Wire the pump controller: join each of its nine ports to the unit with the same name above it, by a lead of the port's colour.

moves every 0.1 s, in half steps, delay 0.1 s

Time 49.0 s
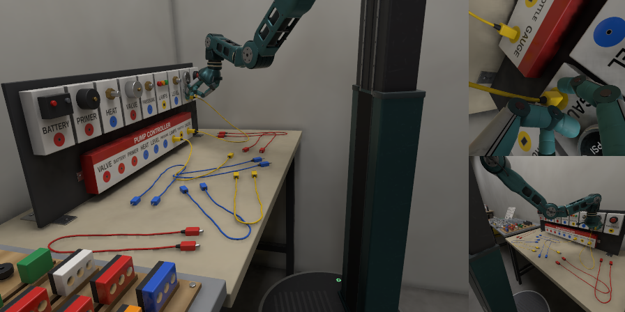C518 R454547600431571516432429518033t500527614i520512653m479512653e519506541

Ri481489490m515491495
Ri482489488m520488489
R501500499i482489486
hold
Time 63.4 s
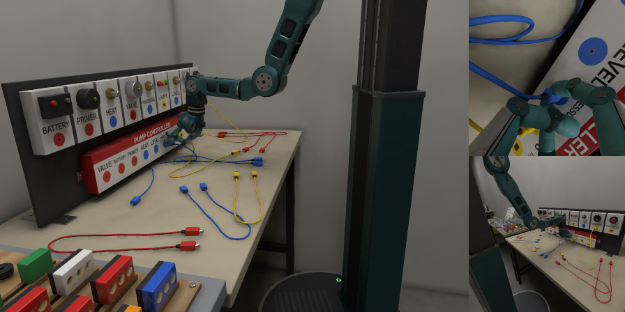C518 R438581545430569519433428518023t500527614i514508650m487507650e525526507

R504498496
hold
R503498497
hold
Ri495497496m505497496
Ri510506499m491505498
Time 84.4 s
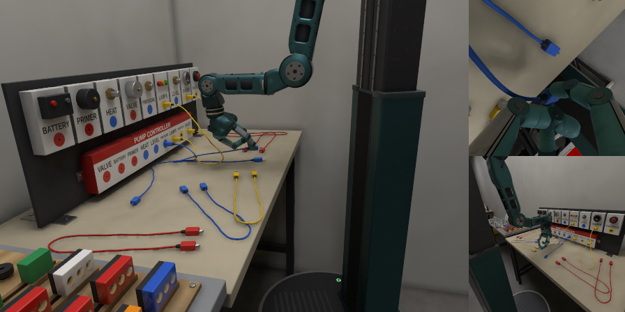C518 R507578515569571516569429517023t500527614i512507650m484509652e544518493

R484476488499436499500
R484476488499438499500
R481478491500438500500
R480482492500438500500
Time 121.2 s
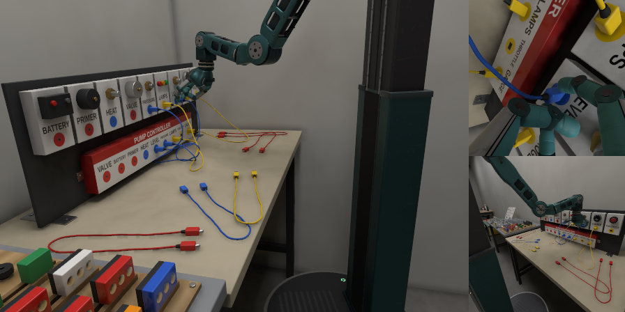C518 R448546577432571520432429521034t500527614i521512652m479512652e523503525

hold
hold
hold
R497500500 B499500500
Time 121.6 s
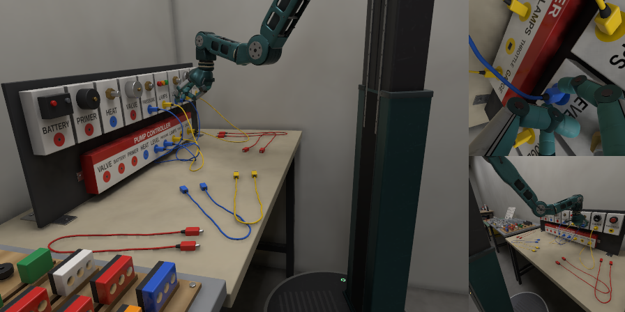C518 R448546577432571520432429521034t500527614i521512652m479512652e523503525

R492500500 B496500500
R484498499 B492500500
R482498499 B490500500
R483498501 B490500500
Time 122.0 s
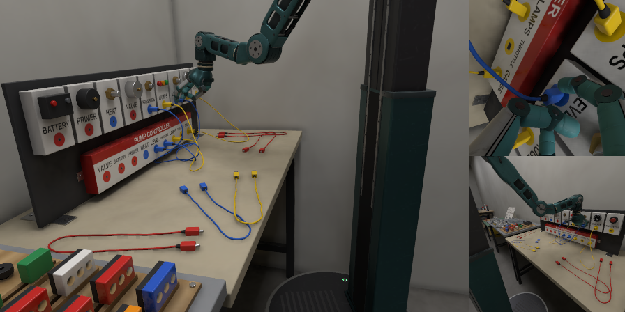C518 R447546576432571520432430521034t500527614i521512652m479512652e524501525

R487498502 B492500500
R492500500 B495500500
hold
hold
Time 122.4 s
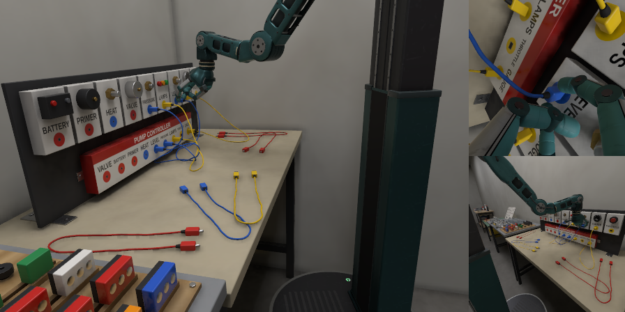C518 R448546577432571520432429521033t500527614i521512652m479512652e525500526

hold
hold
hold
hold
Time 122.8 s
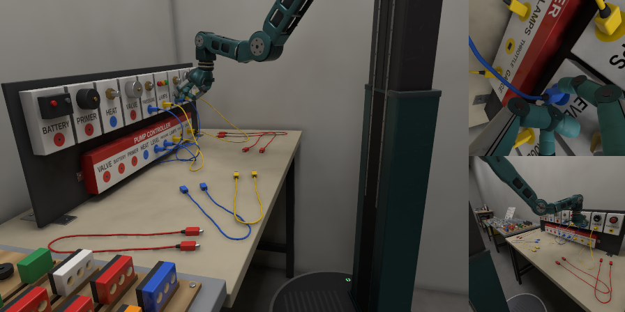C518 R448546577432571520432429520034t500527614i521512652m479512652e524500526

hold
hold
hold
hold
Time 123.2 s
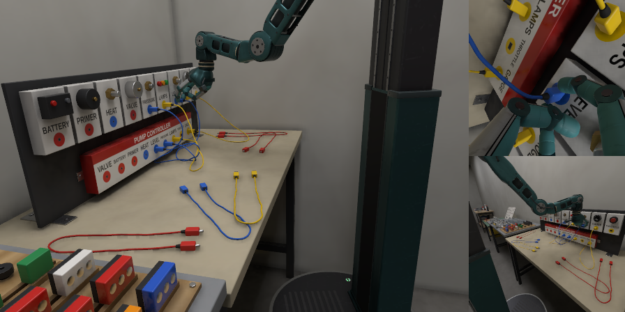C518 R448546577432571520432429521033t500527614i521512652m479512652e524500526

R506500500 B501500500
R511500500 B505500500
R517500499 B508500500
R517500499 B510500500
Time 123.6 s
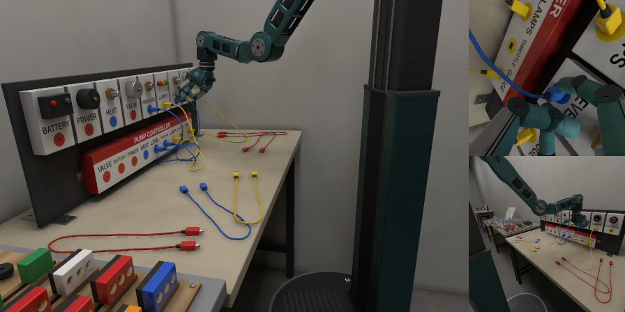C518 R448546577432571520432429520034t500527614i521512652m479512652e524501525

R514502500 B510500500
R513500501 B508500500
B504500500
R506498500
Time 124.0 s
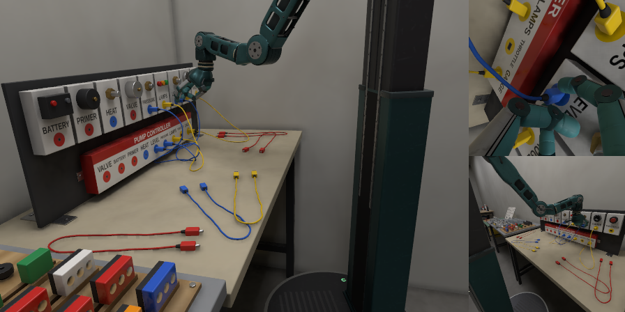C518 R447546577432571520432429521034t500527614i521512652m479512652e523503525

hold
hold
hold
hold
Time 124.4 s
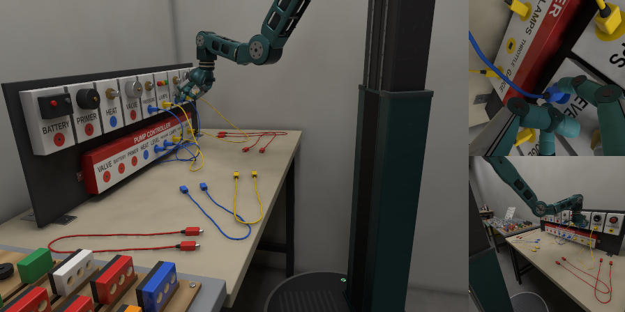C518 R448546577432571520432429521034t500527614i521512652m479512652e523503525

hold
hold
hold
hold
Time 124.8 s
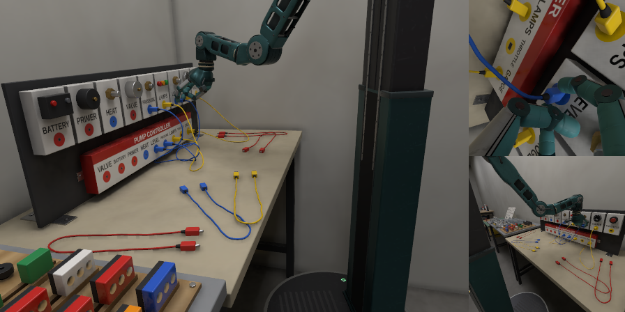C518 R448546577432571520432429521034t500527614i521512652m479512652e523503525

hold
hold
hold
hold
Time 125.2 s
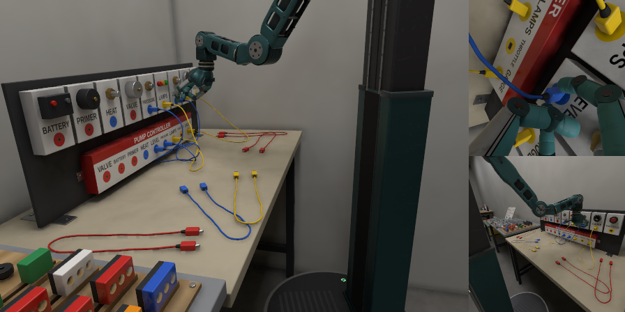C518 R448546577432571520432429521033t500527614i521512652m479512652e523503525

R517496494
R536492488
R559488476503496503500
R574484460504488507500
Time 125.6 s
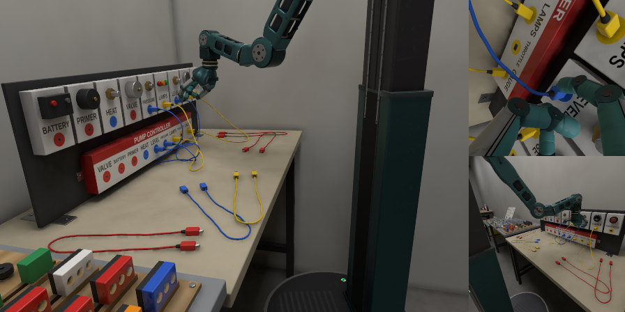C518 R455544574432570520432429519034t500527614i521512652m479512652e528507521

R572482433509472511500
R557480413515456514500
R538480401515444514500
R522480397514438511500
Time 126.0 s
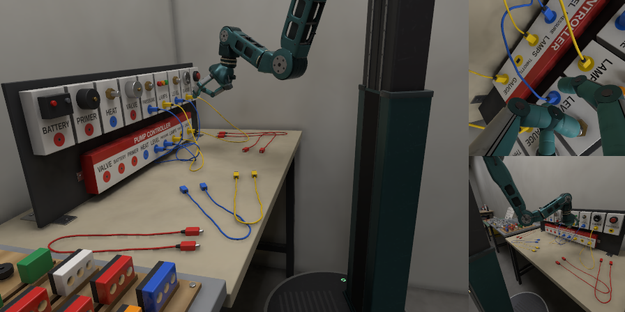C518 R467540557422563504437422494033t500527614i521512652m479512652e543515509

R514480398513436510500
R512482399512436508500
R511480398513436510500
R508480398514436511500
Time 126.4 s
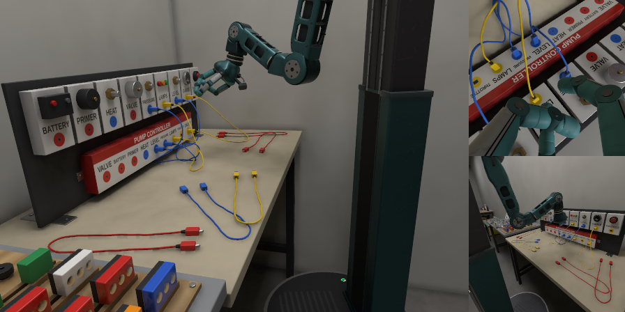C518 R470536534423558474454421460034t500527614i521512652m479512652e549518501

R505480398514436511500
R503480398513436510500
R497478398512436511500
R493480400512438511500
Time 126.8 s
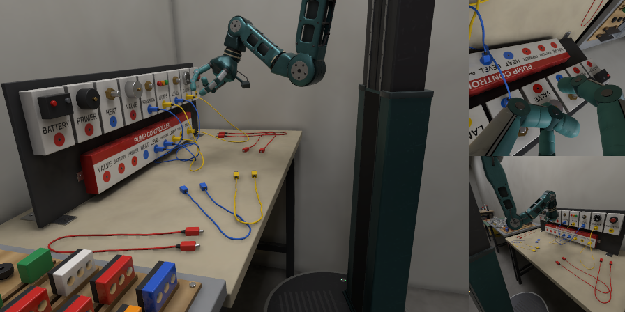C518 R471531511438557446485424437033t500527614i521512652m479512652e550518498

R480490407510438507500
R466500410511436502500
R453508412510436498500
R445512413510436495500
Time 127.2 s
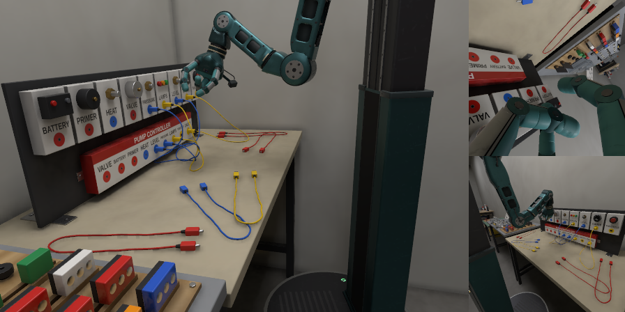C518 R466531491467561428518430431033t500527614i521512652m479512652e541516499

R445510410510436493500
R448504404511436491500
R454498397511438491500
R461494392513440493500
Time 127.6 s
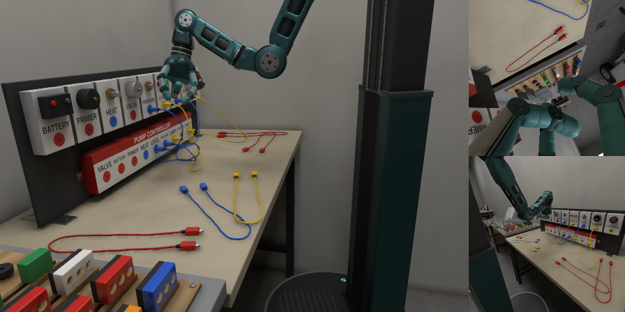C518 R456532470506568427545433442033t500527614i521512652m479512652e520509495

R473488389514442491500
R480480387514444491500
R491474387511444491500
R501470388511444491500
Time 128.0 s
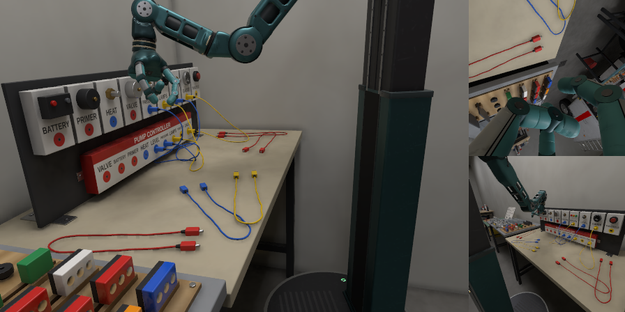C518 R452529446540572444562433459033t500527614i521512652m479512652e502496482

R514464392511446491500
R522460395513448493500
R532456399511450494500
R540452405510452493500
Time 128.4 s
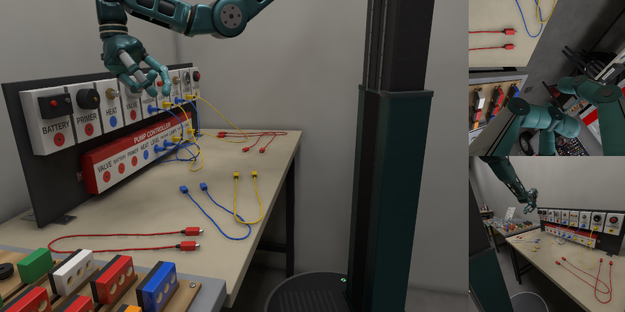C518 R457520425562573471571432480034t500527614i521512652m479512652e494480463

R543454419510456493500
R538460437508464494500
R530470457506474497500
R520480472504484498500
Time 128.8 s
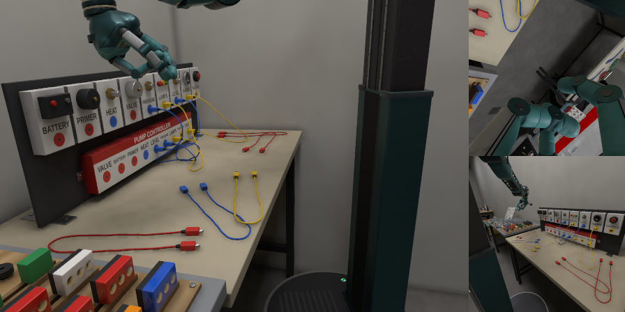C518 R466512411570571494571430495033t500527614i521512652m479512652e493466449

R511490488
R503496497500498500500
hold
hold
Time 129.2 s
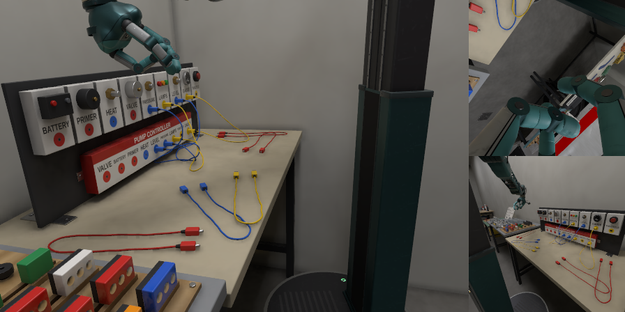C518 R467511409571571497571429497034t500527614i521512652m479512652e494465447

hold
R500504500
R500512500e499512501
R500522503e500522500
R499530501e500530500
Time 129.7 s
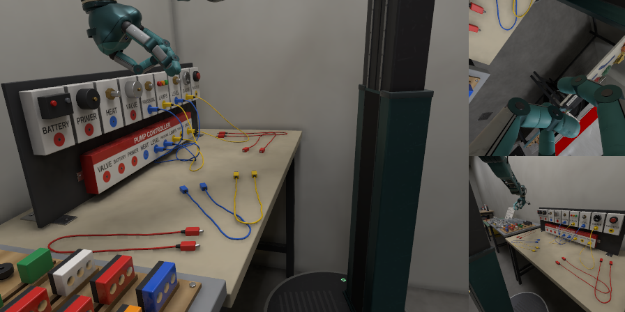C518 R467513409570571497571429497033t500527614i521512652m479512652e494467447

R500536500e500536500
R500544500e500540500
R500546500e500540500
R500544500e500540500
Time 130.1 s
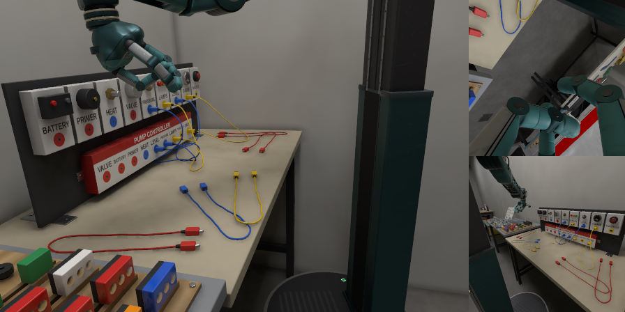C518 R467521410571571497571429497033t500527614i521512652m479512652e494475447

R500540500e500540500
R500540500e500540500
R500540500e500540500
R500538500e500540500
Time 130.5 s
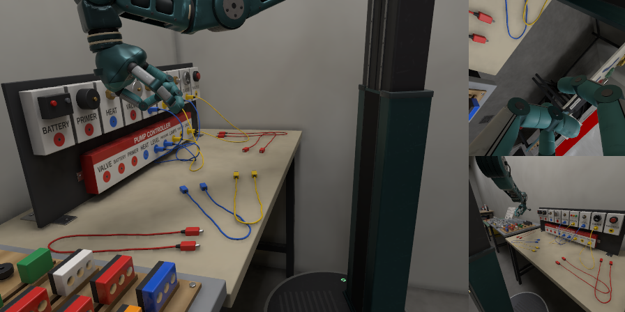C518 R467530410571571497571429497034t500527614i521512652m479512652e494484447

R500540500e500540500
R500540500e500540500
R500538500e500540500
R500536500e500540500
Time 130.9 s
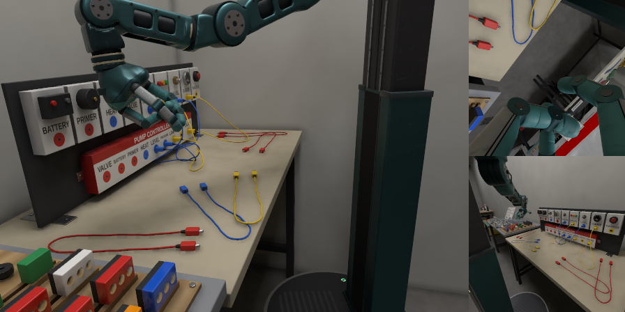C518 R467539409571571497571429497033t500527614i521512652m479512652e494492447

R500538500e500540500
R500542500e500540500
R500542500e500540500
R500540500e500540500
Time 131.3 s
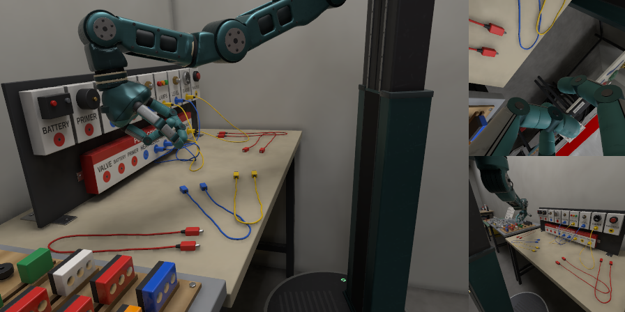C518 R467547409571571497571429497034t500527614i521512652m479512652e494501447

R500536500e500540500
R500540500e500542500
R501544501e500542500
R501538501e500538500
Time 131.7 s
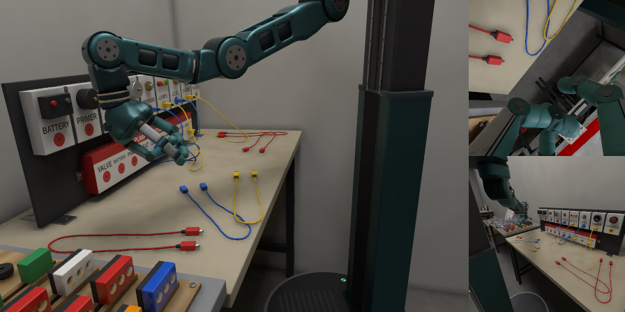C518 R467556409571571497571429497033t500527614i521512652m479512652e494510447

R500534500e500534500
R500532500e499534499
R500536500e499536499
R499536501e500538500
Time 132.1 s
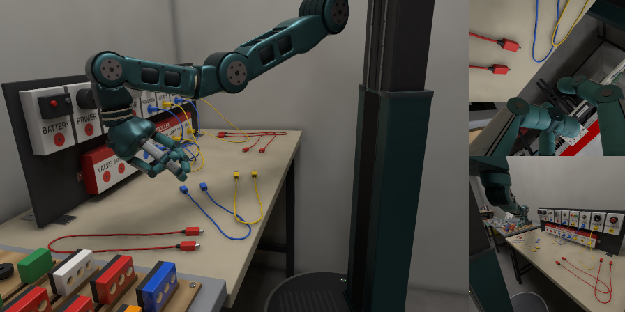C518 R467564409571571497571429497034t500527614i521512652m479512652e494517447

R499538501e500538500
R500536500e500538500
R500538500e500538500
R500538500e500538500
